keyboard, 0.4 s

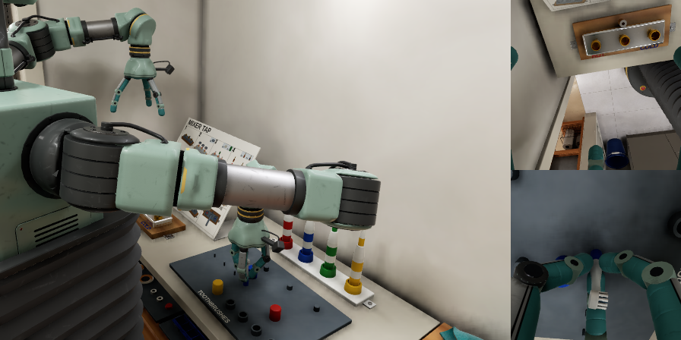R 16 552 806, 0 100 0, -97 0 -26, 7, tips 0 -12 146, 10 6 146, -10 6 146. L -332 255 1212, 0 100 0, 85 0 -52, 142, tips 0 82 147, 71 -41 147, -71 -41 147. Base. Camera 593, 2 34 94, 100 -7 0

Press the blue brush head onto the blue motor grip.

R> d30 r62 w23 x7 index -1 0 0 middle 1 -1 -1
